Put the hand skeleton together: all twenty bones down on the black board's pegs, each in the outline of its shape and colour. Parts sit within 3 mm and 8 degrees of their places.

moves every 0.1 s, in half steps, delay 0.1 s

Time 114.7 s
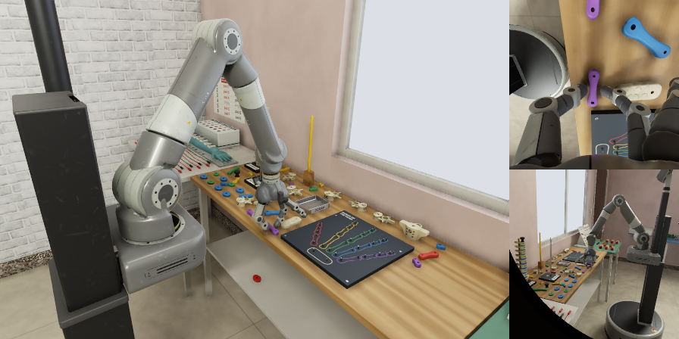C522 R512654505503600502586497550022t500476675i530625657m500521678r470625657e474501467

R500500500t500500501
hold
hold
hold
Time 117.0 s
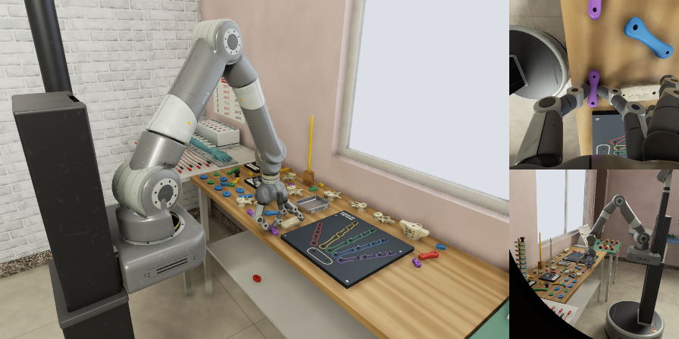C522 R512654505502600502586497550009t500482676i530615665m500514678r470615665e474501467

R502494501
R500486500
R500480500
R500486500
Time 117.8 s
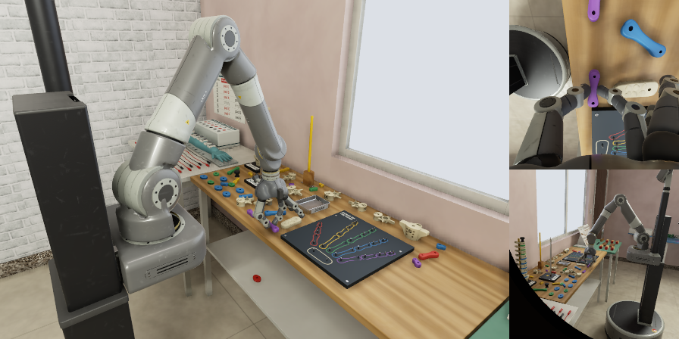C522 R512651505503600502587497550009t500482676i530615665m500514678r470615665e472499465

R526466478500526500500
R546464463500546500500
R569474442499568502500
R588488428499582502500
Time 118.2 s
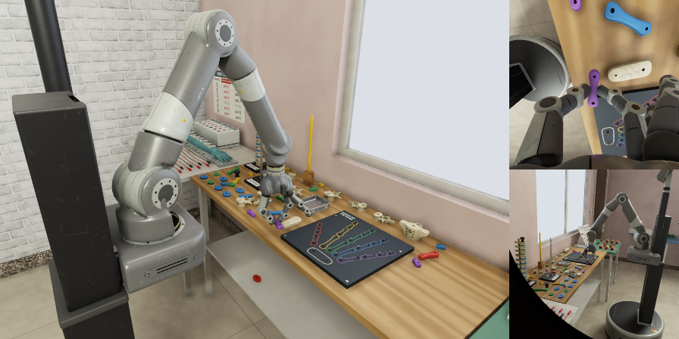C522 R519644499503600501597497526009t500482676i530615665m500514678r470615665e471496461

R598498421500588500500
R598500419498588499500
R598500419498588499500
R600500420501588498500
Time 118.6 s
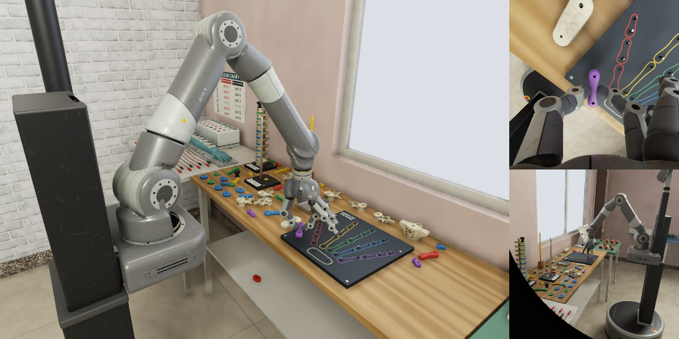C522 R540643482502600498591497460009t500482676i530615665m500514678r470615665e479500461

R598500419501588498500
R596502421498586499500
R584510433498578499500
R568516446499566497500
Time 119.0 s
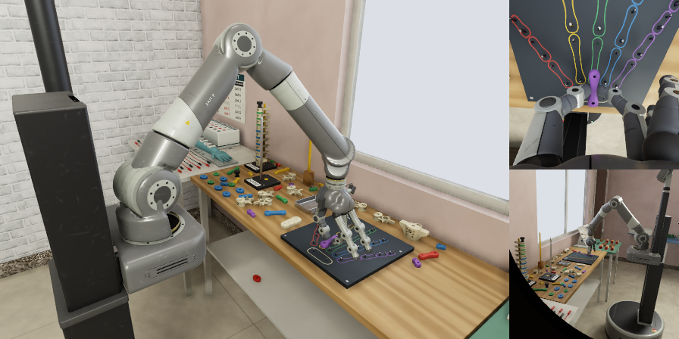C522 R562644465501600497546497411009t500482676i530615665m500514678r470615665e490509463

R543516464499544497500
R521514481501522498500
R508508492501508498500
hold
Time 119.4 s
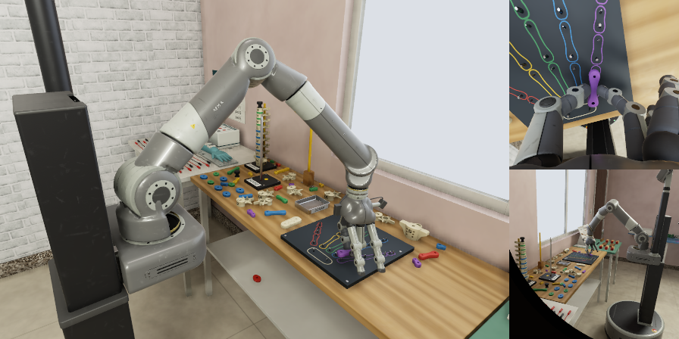C522 R570647458500600497519497402009t500482676i530615665m500514678r470615665e495513464

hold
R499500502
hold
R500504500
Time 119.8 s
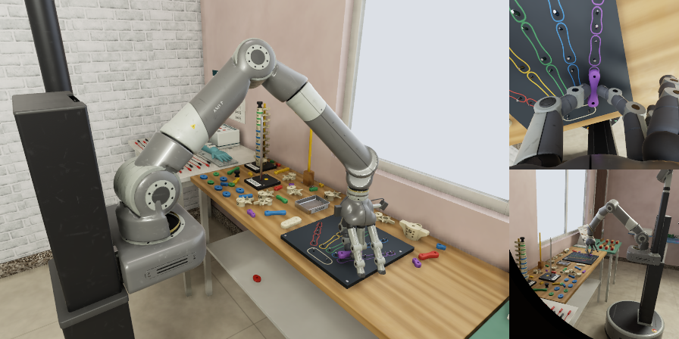C522 R570647458501600497519497402009t500482676i530615665m500514678r470615665e495513464

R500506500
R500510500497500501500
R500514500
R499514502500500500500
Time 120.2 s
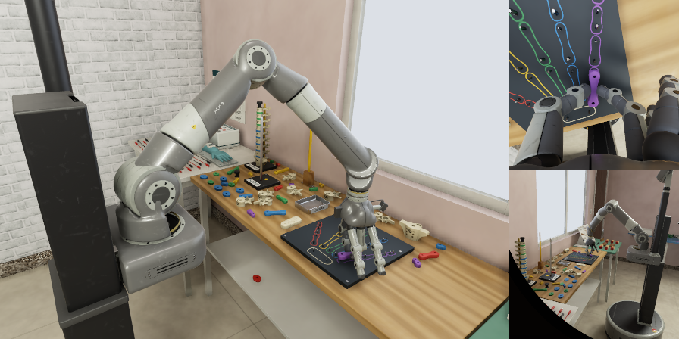C522 R570649458500600496519496402009t500482676i530615665m500514678r470615665e496515465

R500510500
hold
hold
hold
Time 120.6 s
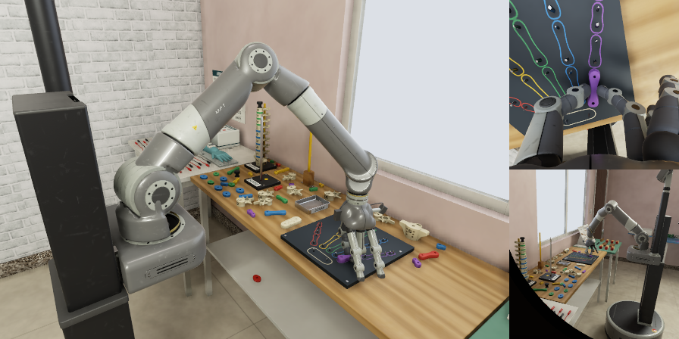C522 R570651458500600496519496402009t500482676i530615665m500514678r470615665e496516465

Rt500502500
R500498500t500501500m500499500
Rt500499500m500501500
R499496502t500498500m500502500
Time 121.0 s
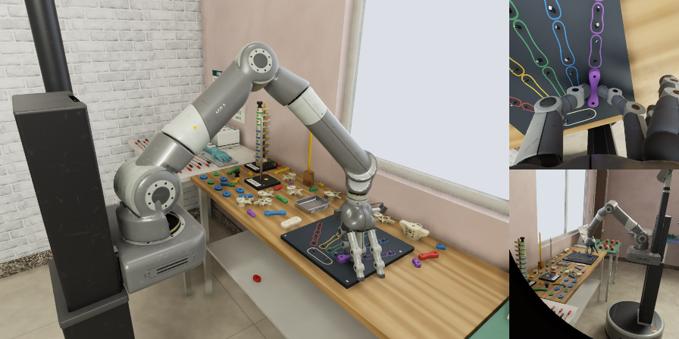C522 R570650458500600496519496402010t500482676i530615665m500515679r470615665e496515465

R497486503t500496500m500503500
R492476508500498500500t500500499m500499500
R483468525500492500500t500496500i500501500m500505500r500501500
R471466544500488500500t500488500i500505496m500513500r500505496
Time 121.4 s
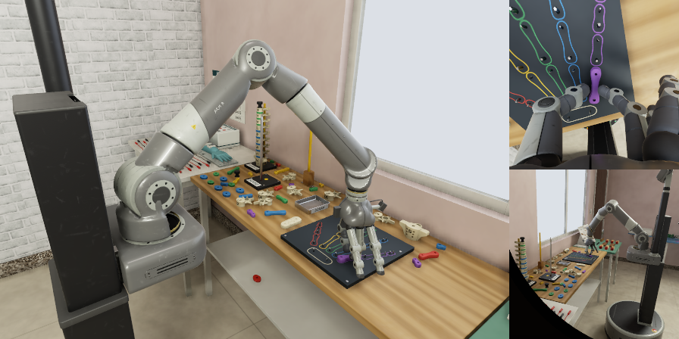C522 R569647459500600497520496402014t500480676i530615665m500517679r470615665e493512465

R452476569500484500500t500487500i500507494m500515499r500507494
R441488586500482500500i500505496r500505496
R437496595500480500500i500509492r500509492
R436500597500478500500t500497500i500505496r500505496
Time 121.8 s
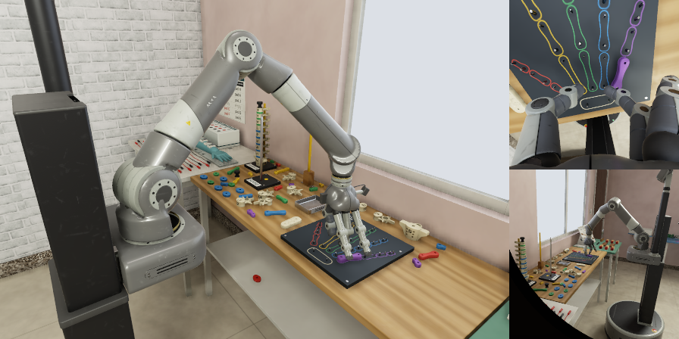C522 R558642475501600497532497405039t500468676i530619662m500531678r470619662e482507470

R433502598499478502500i500505496r500505496
R433500598499480502500t500499500
R433500598500480500500
R435504594500478500500i500502498r500502498
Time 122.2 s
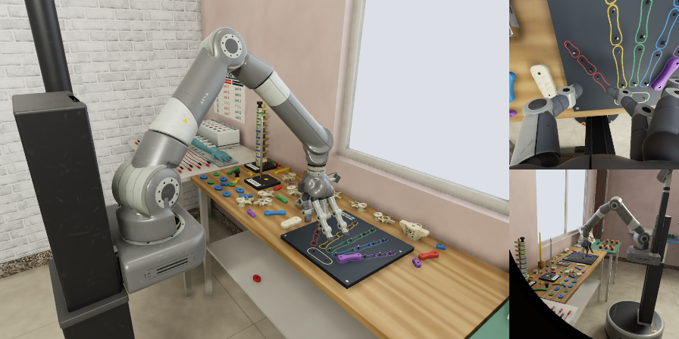C522 R544642497502600496547496412042t500466676i530623659m500532678r470623659e472507477

R444520583500480500500
R455534566500484500500
R472534542502490501500i500503497r500503497
R485526522502494501500
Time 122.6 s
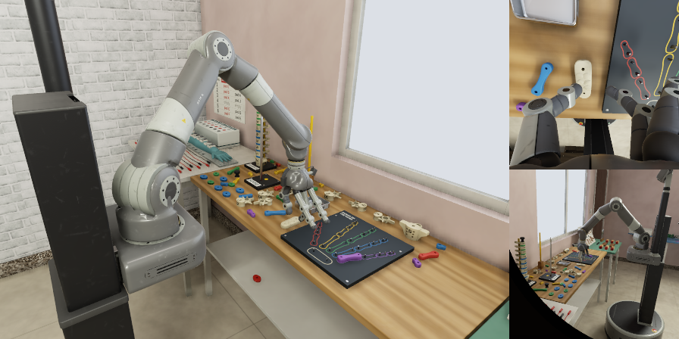C522 R532647514502600496559495419042t500466676i530622659m500532678r470622659e467510483

R495512507
hold
hold
hold
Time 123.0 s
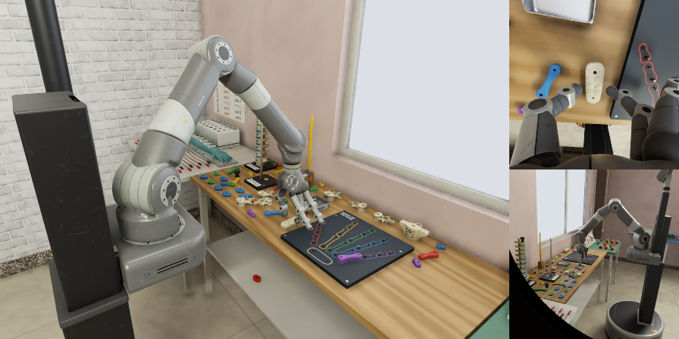C522 R531650515502600497560496420042t500466676i530622659m500532678r470622659e468511484

R501510498
R501520498500502500500
R501522498
R502518501t500504500i500502498m500496500r500502498
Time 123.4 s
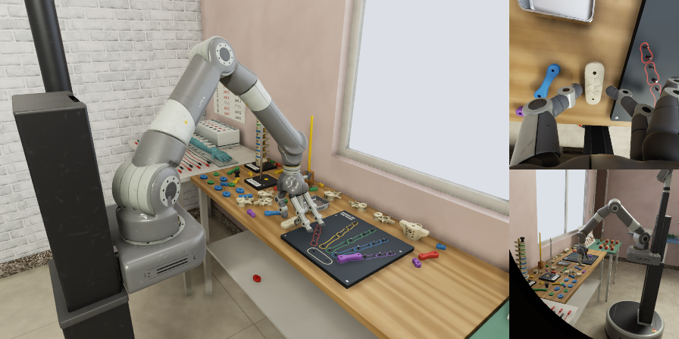C522 R531652515502600497560496420042t500466676i530622659m500532678r470622659e468512485

R500510500t500505500
R500504500t500505500m500496500
Rt500505500i500503497m500496500r500503497
Rt500505500m500496500
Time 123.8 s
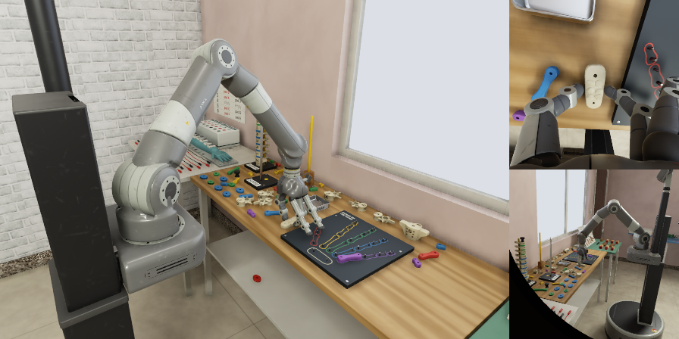C522 R531654515502600497560497420036t500469676i530621660m500528678r470621660e469513485

Rt500505500m500496500
Rt500501500m500498500
Rt500502499i500501499m500497499r500501499
Rt500503499i500499500m500495499r500499500
Rt500504499i500499501r500499501
Rm500496499
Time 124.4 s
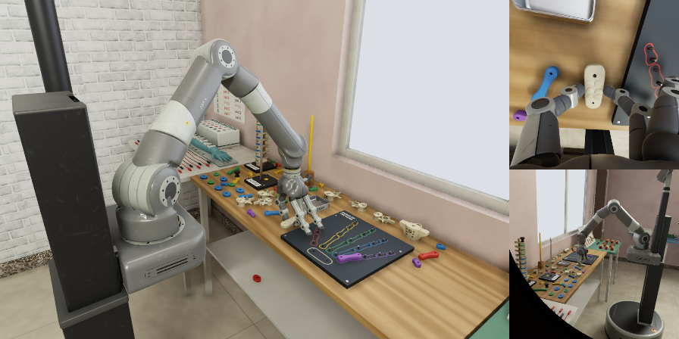C522 R531654515502600497560497420032t500471676i530618663m500526678r470618663e470513485

R501500498
R502496496i500500499r500500499
R501488498
R500480500
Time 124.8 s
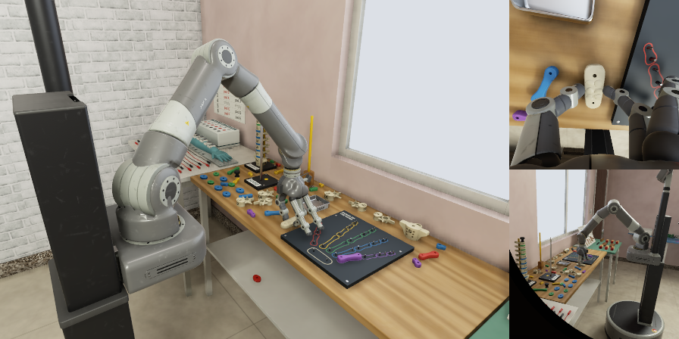C522 R531654515502600497559496420032t500471676i530618663m500526678r470618663e469513485

R500486500i500496503r500496503
R500494500
hold
hold
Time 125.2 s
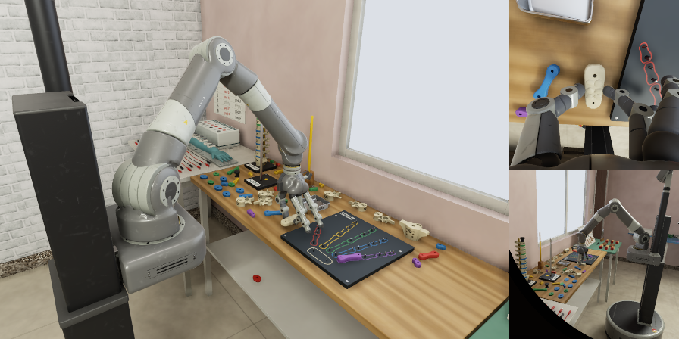C522 R531651515502600497559496420032t500471676i530615665m500526678r470615665e468512484

R499490497500496500500
R498482488500490500500
R499476467500474500500
R498476441500456500500
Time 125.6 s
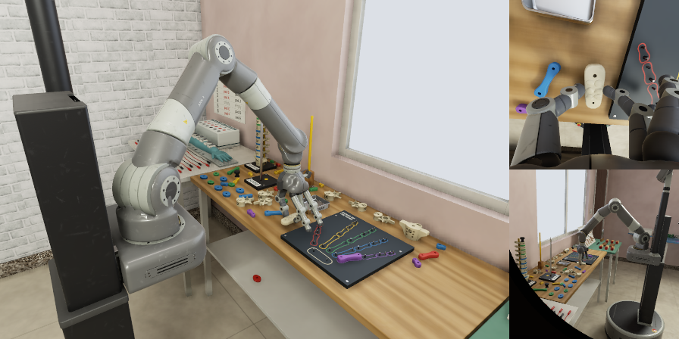C522 R531649513503600497564496424032t500471676i530613666m500526678r470613666e468508481

R503482415500438500500
R507494395500422500500
R519500387499416502500
R530500387499416502500
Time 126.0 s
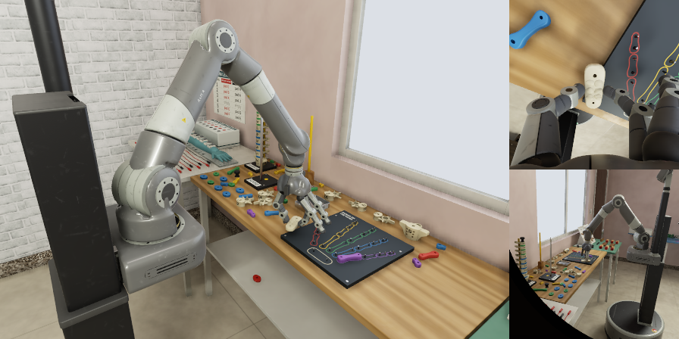C522 R532646494504600499594496465032t500471676i530613666m500526678r470613666e475499464

R539498395499418502500
R547498403500422500500
R550502417500428500500
R549506429498436499500
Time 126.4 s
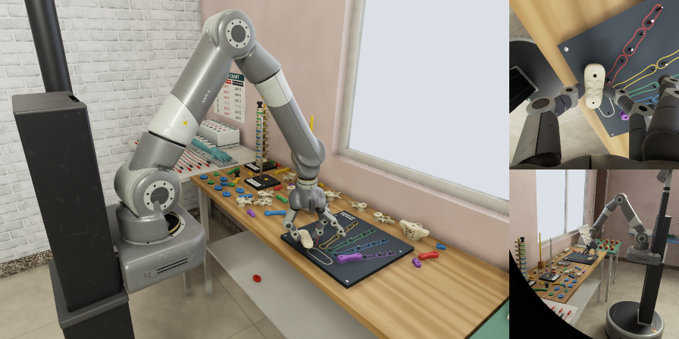C522 R541646471504600501597496525032t500471676i530613666m500526678r470613666e485497447

R538506451498454499500
R520504473500474500500
R508502490500488500500
hold
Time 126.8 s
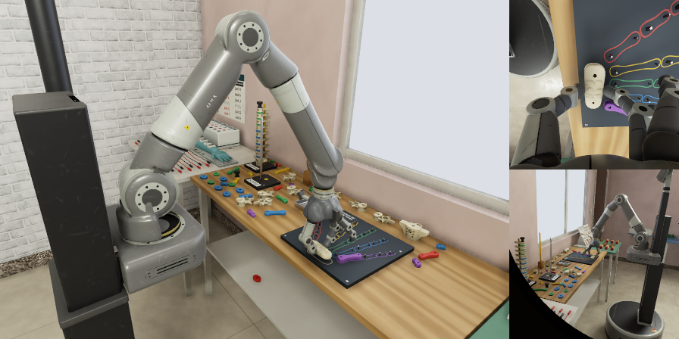C522 R547647462503600502585496552032t500471676i530613666m500526678r470613666e489498442

hold
hold
R500502500
R500506500
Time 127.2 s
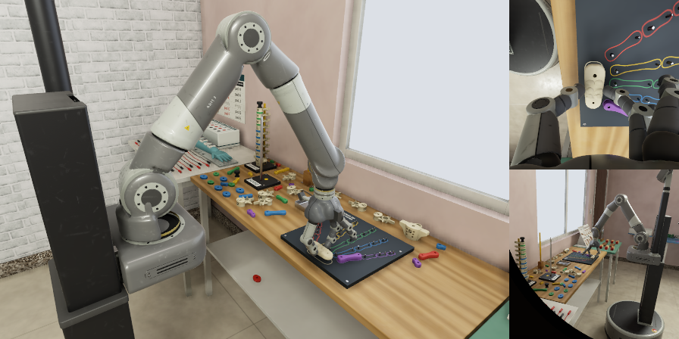C522 R548647462503600502584496554032t500471676i530613666m500526678r470613666e490499442

R500510500
R498512499
R500512500
R500510500
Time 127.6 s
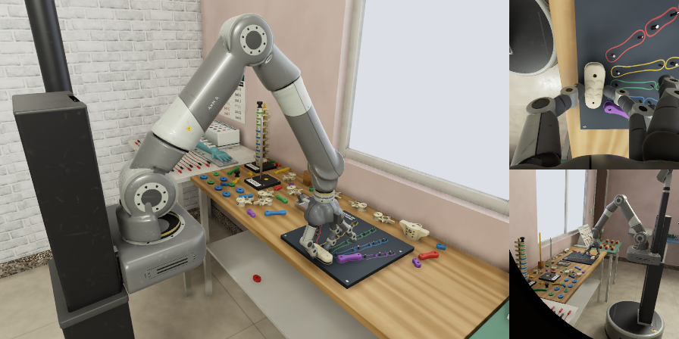C522 R548650462503600502584496554032t500471676i530613666m500526678r470613666e491500442

hold
hold
hold
R500500500500498500500t500502500m500497499
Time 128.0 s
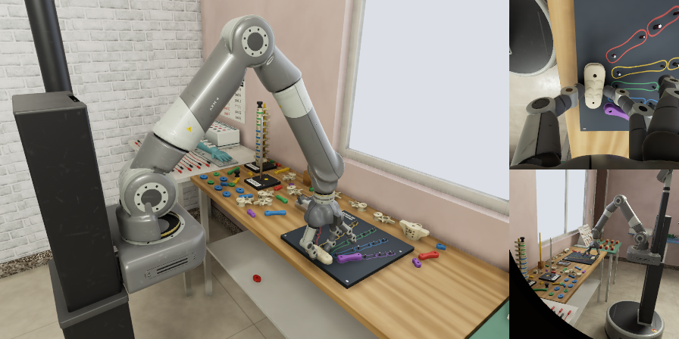C522 R548650462503600502584496554032t500471676i530613666m500526678r470613666e492500442

R500498500t500501500m500499500
R500496500t500499500m500501500
R500496500t500498500m500502500
R497492501t500496500m500503500
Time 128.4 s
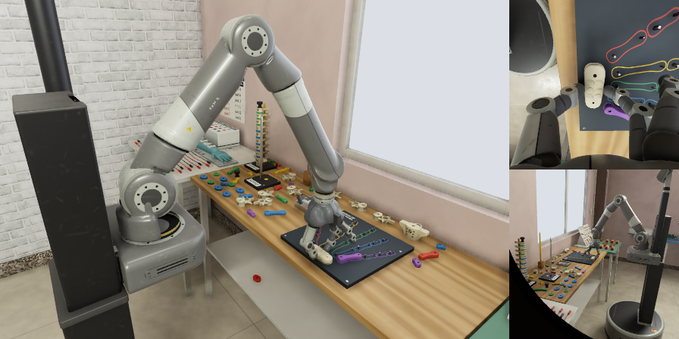C522 R548650462503600502584496554034t500470676i530613666m500527678r470613666e492500442

R492486508500502500500t500505500i500511491m500495500r500511491
R480480527500504500500t500504499i500510492m500495499r500510492
R465480548500506500500i500504497r500504497
R446488573500508500500i500504497m500499500r500504497
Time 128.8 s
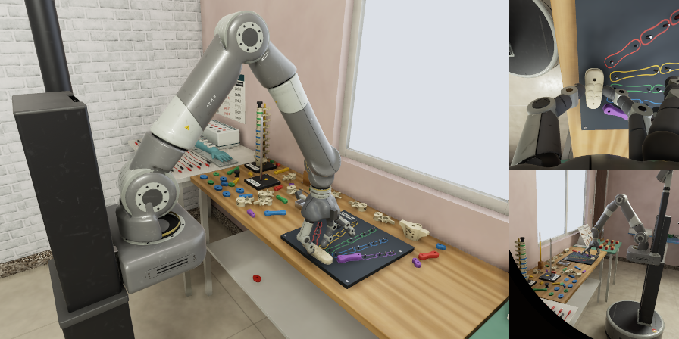C522 R544646468503600502585496552028t500473676i530622659m500524678r470622659e487497444

R431496588500510500500t500502499i500500501m500497499r500500501
R425500597501510498500t500502500i500503497m500498500r500503497
R424500600501510498500i500499500m500497499r500499500
R423498602500512500500i500497503r500497503
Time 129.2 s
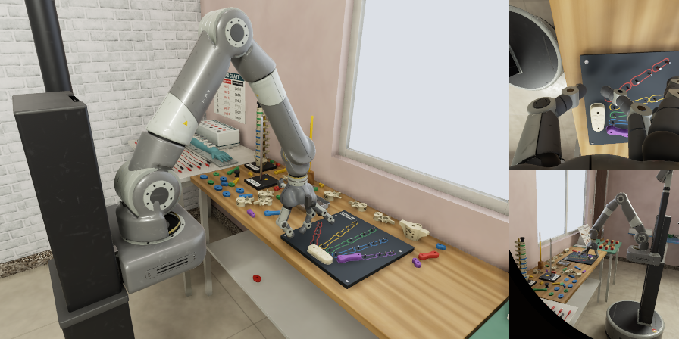C522 R528646489505600502589495545024t500475675i530623658m500522677r470623658e477496455

R424500600500512500500t500499500i500502499m500500501r500502499
R424500600500510500500t500501500i500498502m500498500r500498502
R424500600502510501500i500502498m500500501r500502498
R424500600502510501500t500502500i500499500m500498499r500499500
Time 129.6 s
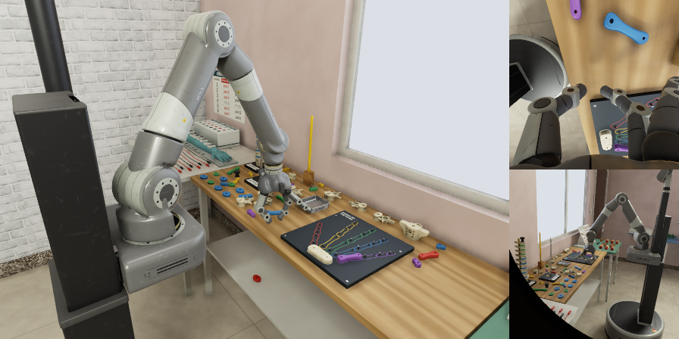C522 R513646508505600501592495538023t500475675i530621660m500521678r470621660e469497464

R427502598503510499500t500500501i500504496m500499500r500504496
R434510585501510498500t500500501i500505496m500501501r500505496
R446516568500508500500i500508493m500502501r500508493
R466518545502504501500i500505496r500505496
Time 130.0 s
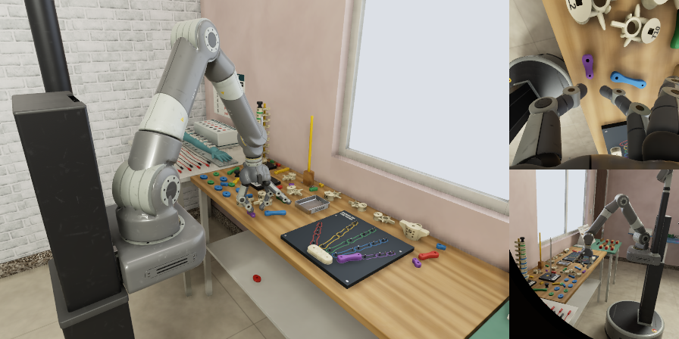C522 R497648530506600501595494530023t500475676i530623659m500521678r470623659e458502477

R485514522502502501500
R495508507
hold
R500500500
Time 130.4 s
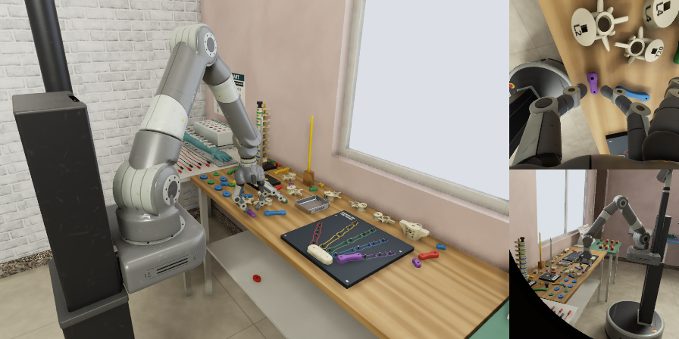C522 R494650533506600501596494529023t500475676i530624657m500522678r470624657e457503480

hold
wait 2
R501510498
R501518498
R500520500
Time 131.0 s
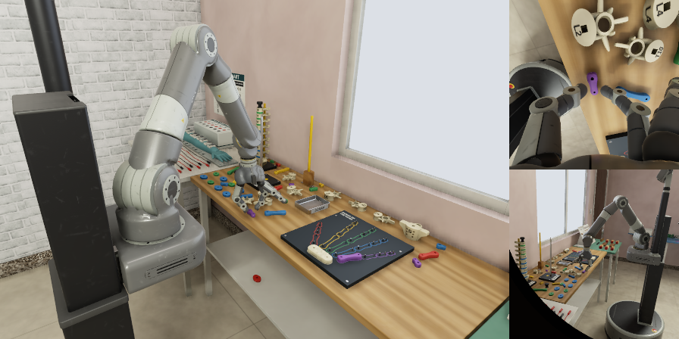C522 R494650533506600502596494529023t500476676i530624657m500522678r470624657e457504480

R500516500t500505500m500495500
R501512498500502500500t500506500
Rt500506500m500495500
Rt500506500m500494500
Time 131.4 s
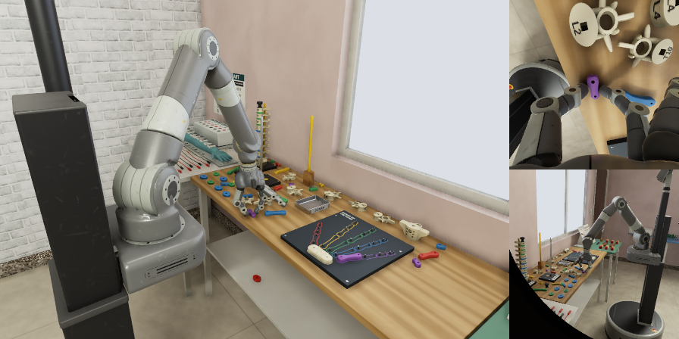C522 R494654532505600501596495528016t500479676i530624657m500518678r470624657e458506482

Rt500506500m500495500
Rt500506500m500494500
Rt500502499i500499500m500496498r500499500
Rt500502498i500497503r500497503
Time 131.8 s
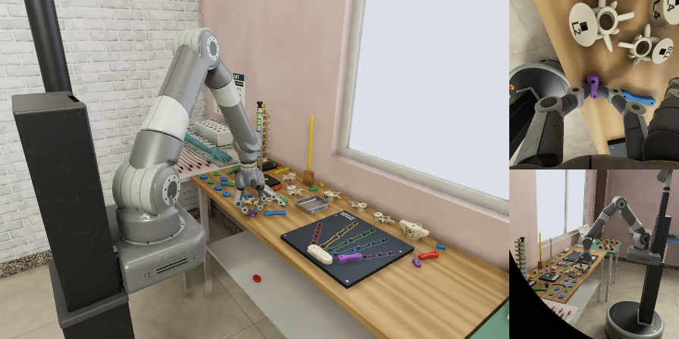C522 R494654532505600501596495528009t500483677i530624657m500515679r470624657e458506482

Ri500494505r500494505
R500500500i500493506r500493506
R500494500i500496503r500496503
R500484500
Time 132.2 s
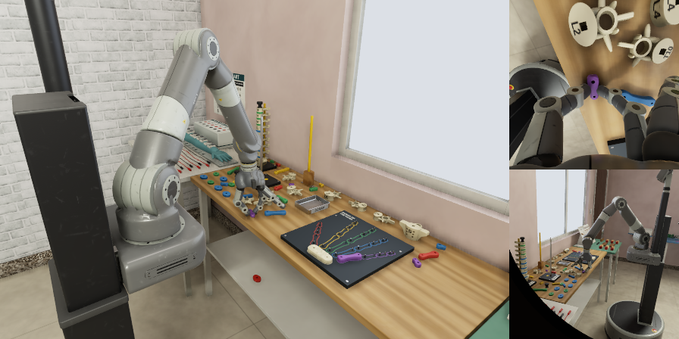C522 R494654532505600501596495528009t500482676i530615665m500515678r470615665e458505482

R500480500
R500488500
R500496500
hold
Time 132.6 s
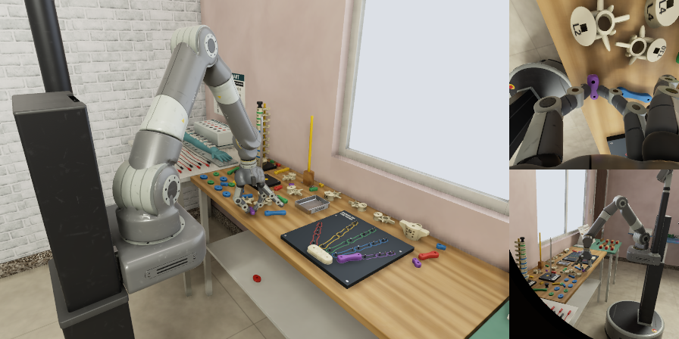C522 R494651533506600501596494528009t500482676i530614666m500515678r470614666e457504480

hold
R503488497500498500500
R509478493500496500500
R526466478500488500500
